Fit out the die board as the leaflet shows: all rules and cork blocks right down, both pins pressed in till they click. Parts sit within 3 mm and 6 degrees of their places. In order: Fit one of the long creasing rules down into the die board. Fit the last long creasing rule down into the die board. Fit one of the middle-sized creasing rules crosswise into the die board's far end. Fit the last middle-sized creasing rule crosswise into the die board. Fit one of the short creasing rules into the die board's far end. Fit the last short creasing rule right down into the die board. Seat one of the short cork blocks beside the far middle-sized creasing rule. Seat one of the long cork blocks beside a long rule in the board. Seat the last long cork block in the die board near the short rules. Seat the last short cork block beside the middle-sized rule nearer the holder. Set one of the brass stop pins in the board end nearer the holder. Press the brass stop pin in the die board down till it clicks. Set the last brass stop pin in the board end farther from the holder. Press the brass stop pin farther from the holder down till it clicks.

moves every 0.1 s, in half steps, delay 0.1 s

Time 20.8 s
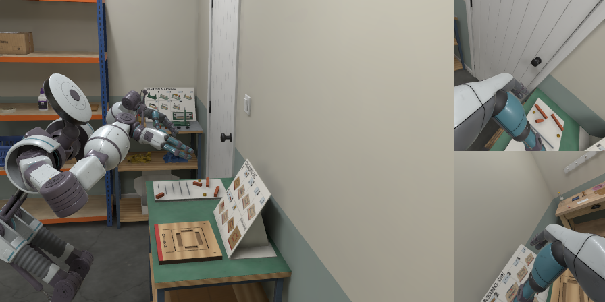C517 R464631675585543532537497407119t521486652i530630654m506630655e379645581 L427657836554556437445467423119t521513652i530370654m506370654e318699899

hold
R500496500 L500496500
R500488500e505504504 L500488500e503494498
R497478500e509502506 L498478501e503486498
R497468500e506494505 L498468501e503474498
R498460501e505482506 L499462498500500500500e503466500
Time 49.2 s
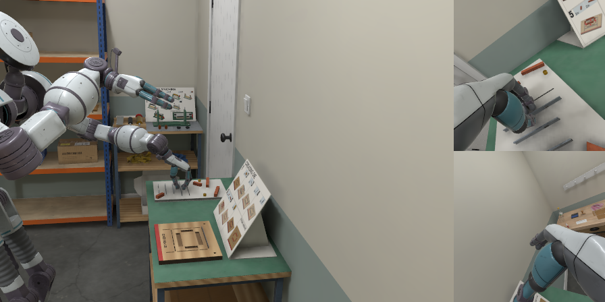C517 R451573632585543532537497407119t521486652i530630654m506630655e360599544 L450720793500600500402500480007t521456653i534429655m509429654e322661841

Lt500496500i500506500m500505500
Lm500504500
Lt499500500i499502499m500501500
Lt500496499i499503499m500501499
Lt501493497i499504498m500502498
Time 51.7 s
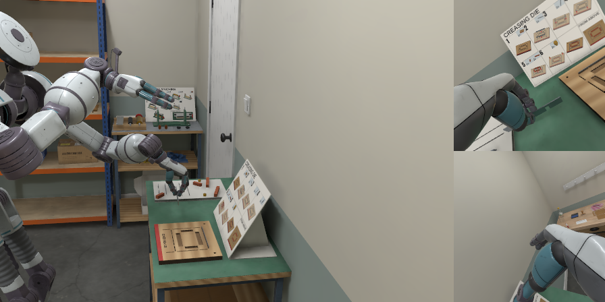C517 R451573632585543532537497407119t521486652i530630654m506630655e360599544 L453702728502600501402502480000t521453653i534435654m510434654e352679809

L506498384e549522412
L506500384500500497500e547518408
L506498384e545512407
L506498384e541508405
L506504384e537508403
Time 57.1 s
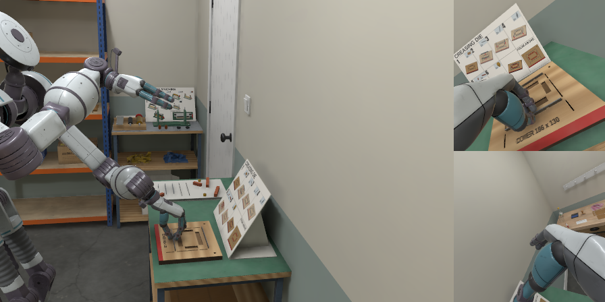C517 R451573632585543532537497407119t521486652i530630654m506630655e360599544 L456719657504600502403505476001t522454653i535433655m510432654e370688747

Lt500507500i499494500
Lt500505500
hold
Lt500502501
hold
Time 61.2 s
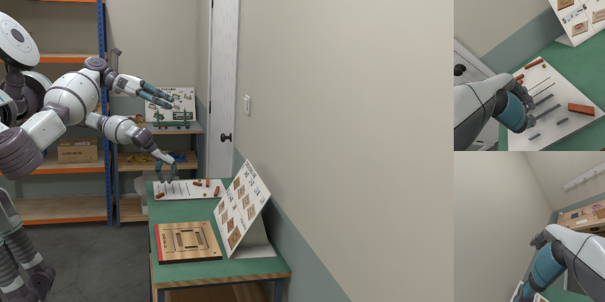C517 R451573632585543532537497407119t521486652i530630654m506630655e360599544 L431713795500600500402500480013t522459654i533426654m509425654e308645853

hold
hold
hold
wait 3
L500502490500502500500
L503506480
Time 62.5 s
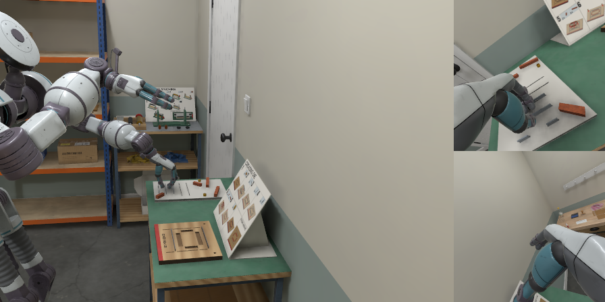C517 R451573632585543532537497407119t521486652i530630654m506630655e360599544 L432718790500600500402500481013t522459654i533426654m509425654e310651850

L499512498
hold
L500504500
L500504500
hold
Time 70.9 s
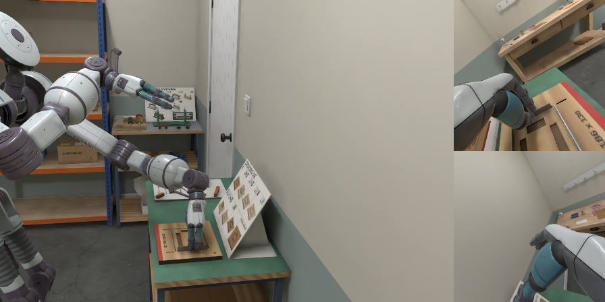C517 R451573632585543532537497407119t521486652i530630654m506630655e360599544 L477718637496600493476506597000t521451653i533434654m509432654e391663739

L497506500500500497500
L497506500500500497500
L498504501500500497500
hold
L500502500
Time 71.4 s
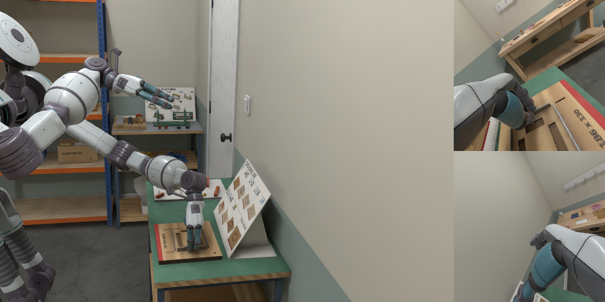C517 R451573632585543532537497407119t521486652i530630654m506630655e360599544 L477719637499600494476506597000t521451653i533433654m509432654e390664740

hold
Lt501496499i500502499m500502499
Lt500499500i500501500m500501500
L500500500t500501500i500499500m500499500
hold
Lt500501500i500499500m500499500
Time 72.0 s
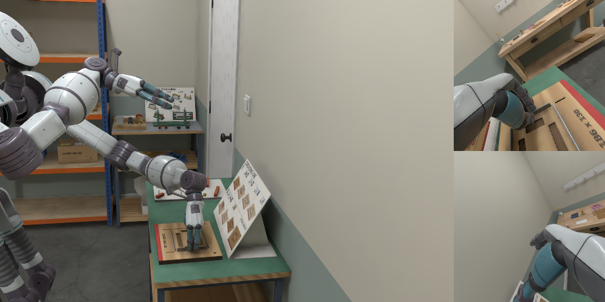C517 R451573632585543532537497407119t521486652i530630654m506630655e360599544 L476719637499600494476506597000t521452653i533432655m509431654e390664740

Lt500502500i500499500m500499500
Lt500505500i500496500m500496500
Lt500505500
Li500496500
hold
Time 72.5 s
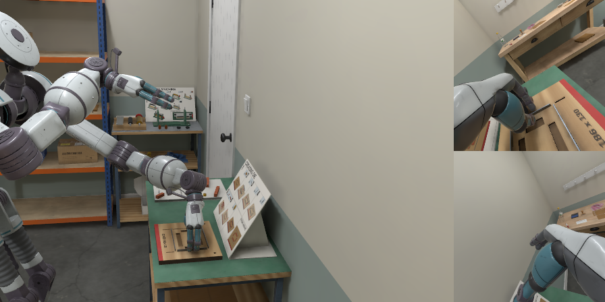C517 R451573632585543532537497407119t521486652i530630654m506630655e360599544 L476719637499600494476506597008t521457653i533428654m509427654e390664740

Lm500499500
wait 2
L500488500t500502500i500499500m500499500
L498478501
L496466515500502500500
L491466532500506500500
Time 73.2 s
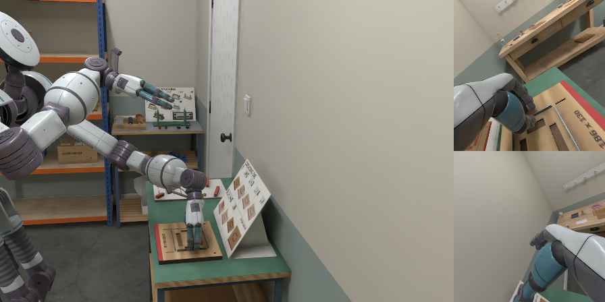C517 R451573632585543532537497407119t521486652i530630654m506630655e360599544 L476716637499600494476506597013t521459653i533426654m509425654e390664742

L488466554500514500500
L482474576502522499500e500492564
L479480595502530499500
L475484608503534500500
L473486612501536502500
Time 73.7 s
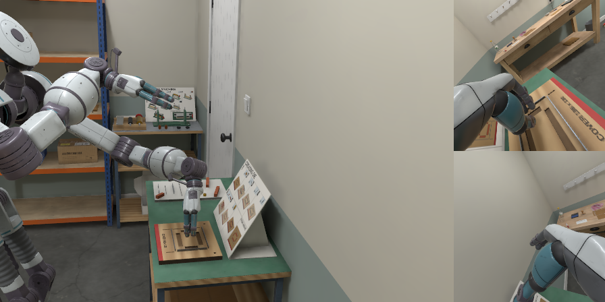C517 R451573632585543532537497407119t521486652i530630654m506630655e360599544 L473709652501600495490505599013t521459653i533426654m509425654e390663755

L472488613501536502500
L472490613503536500500
L473492615503536500500
L473492615504538502500e492482563
L473494615504538502500e491480562
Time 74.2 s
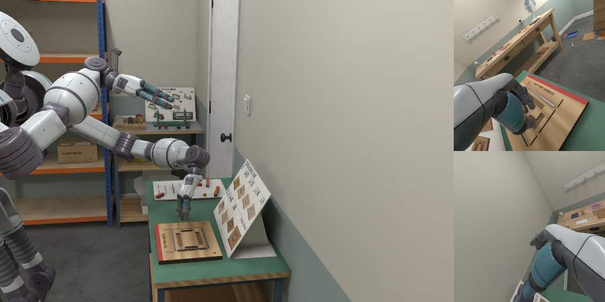C517 R451573632585543532537497407119t521486652i530630654m506630655e360599544 L466706681501600496522504598013t521459653i533426654m509425654e387662773

L473494615504538502500e488480558
L473496615501536502500e486482555
L473496615501536502500e485482554
L471498616504536502500e485482554
L473500615504538502500e485480551
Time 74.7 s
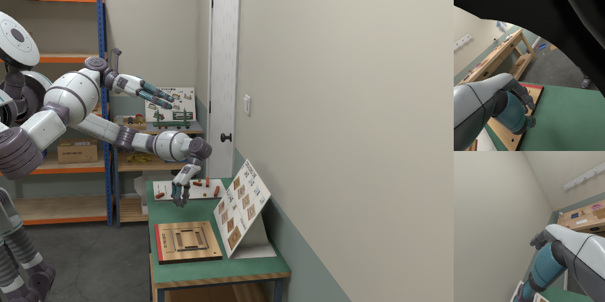C517 R451573632585543532537497407119t521486652i530630654m506630655e360599544 L459705711501600497552502586013t521459653i533426654m509425654e383658790

L473500615504538502500
L473500615503536500500
L471502616503536500500e484460559
L471504616501536502500e486440565
L474502616502536503500e488434564
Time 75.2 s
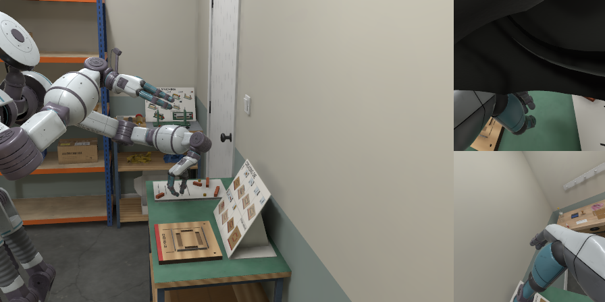C517 R451573632585543532537497407119t521486652i530630654m506630655e360599544 L452705743501600499578500562013t521459653i533426654m509425654e377649808

L473506615504536502500e487434560
L472510613503536500500e486434558
L475506608501534502500e481442549
L475510601501532502500e484450539
L479514585501528502500e485466531
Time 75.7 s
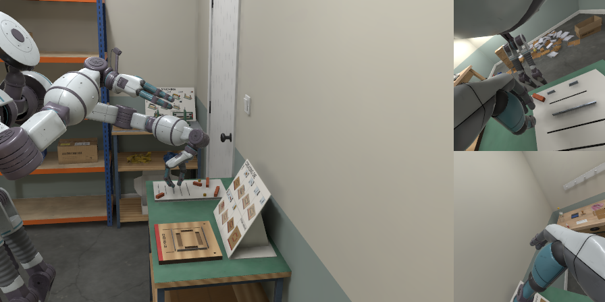C517 R451573632585543532537497407119t521486652i530630654m506630655e360599544 L446706769501600499593500538013t521459653i533426654m509425654e374636820

L483514575503524500500e483480525
L486526552503516500500e488500514
L493528535503510500500e492504506
L496528515
L499520506
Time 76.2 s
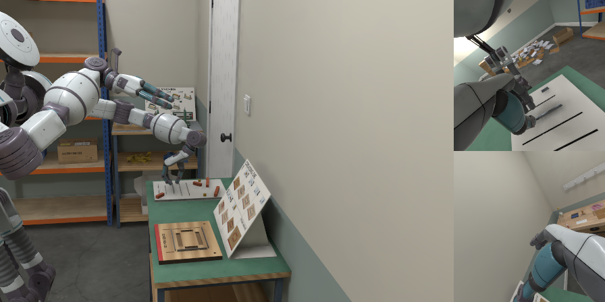C517 R451573632585543532537497407119t521486652i530630654m506630655e360599544 L441711786500600500598500520013t521459653i533426654m509425654e370632826

L502512499
hold
hold
hold
hold
hold
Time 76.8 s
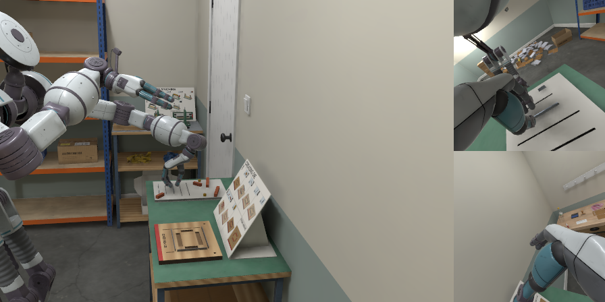C517 R451573632585543532537497407119t521486652i530630654m506630655e360599544 L442714787500600500598500520013t521459653i533426654m509425654e370633825

hold
L497502510
L495506516
L494514522497500500500
L495520521
L498520514
L499516506
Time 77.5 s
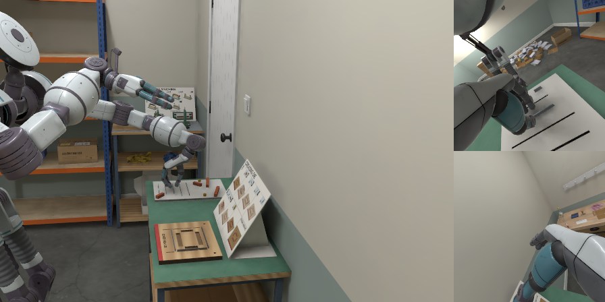C517 R451573632585543532537497407119t521486652i530630654m506630655e360599544 L440717790500600499598500519013t521459653i533426654m509425654e369634826

L500512500
L500510500
hold
L500504500
hold
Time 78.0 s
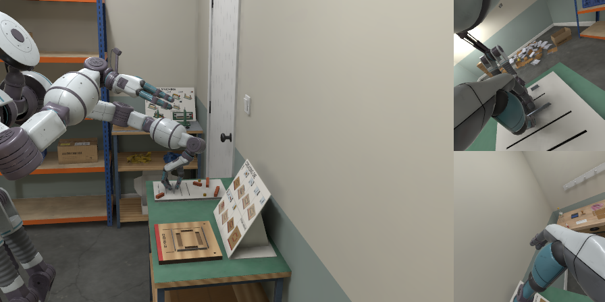C517 R451573632585543532537497407119t521486652i530630654m506630655e360599544 L440720791500600499598500520013t521459653i533426654m509425654e369635826

hold
Li501500500
hold
L500502500i500501500m500501500
L500502500502502499500t500497500i500504500m500504500
L502504499
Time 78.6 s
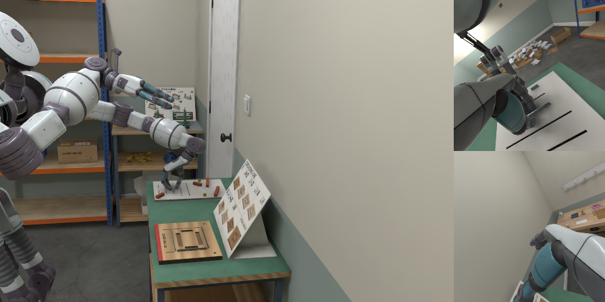C517 R451573632585543532537497407119t521486652i530630654m506630655e360599544 L440720791500600499598500519013t521459653i534426654m509425654e369635826

Lt500497501i500505500m500504500
Lt500497501i500505500m500504500
Lt500496500i500505500m500504500
Lt500495500i500505500m500505500
Lt500494500i500501500
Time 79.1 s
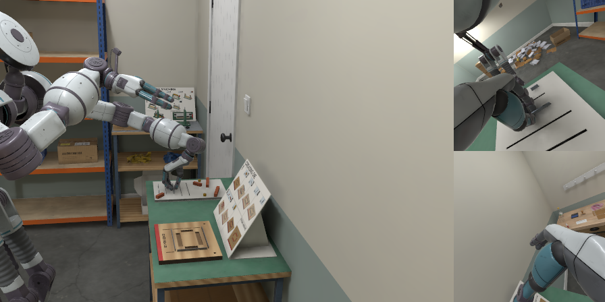C517 R451573632585543532537497407119t521486652i530630654m506630655e360599544 L441720791500600500598500519002t521455654i534432655m509432654e369635826

Lt500498499i499502499m500500499
Lt501495498i499503499m500501499
Lt501492497i499505498m499503498
Lt501491497i499505498
Lt501490497i499505498m500504498
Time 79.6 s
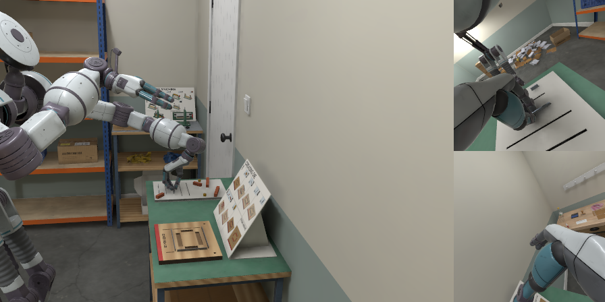C517 R451573632585543532537497407119t521486652i530630654m506630655e360599544 L441720791500600500598500519000t521453653i534434655m509433654e369635826

Lt501491497
hold
L500502500
L500492500
L500480500
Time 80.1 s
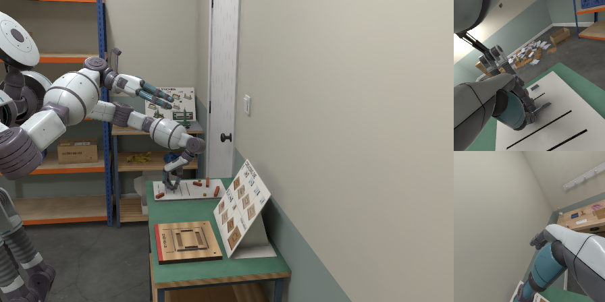C517 R451573632585543532537497407119t521486652i530630654m506630655e360599544 L440720791500600500598500519000t521452653i534434655m510434654e369635826

L502460499
L502450493
L507450470500490500500e510480497
L513460443498480501500e518488487
L520470423498472501500e522500479
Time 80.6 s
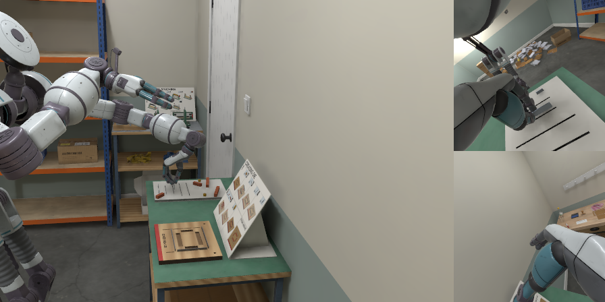C517 R450573632585543532537497407119t521486652i530630654m506630655e360599544 L441710788501600500598499521000t521452653i534434655m510434654e369632827

L523480416498466501500e522508476
L523484411498462501500e521510477
L523484411497460500500e516510478
L522488412497460500500e516512478
L523488411497460500500e515510479
